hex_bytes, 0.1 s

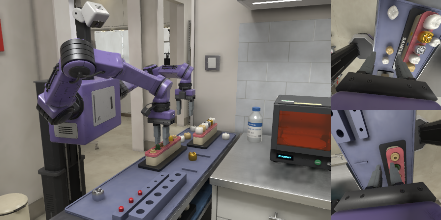R -17 335 1001, 0 100 1, -89 0 45, 25. L 98 307 1369, 0 100 0, 89 0 -45, 55. Base. Camera 445, 0 21 98, 100 1 0

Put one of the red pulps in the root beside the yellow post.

93B7BF824800800800BCF8008008008008008006A3800800800
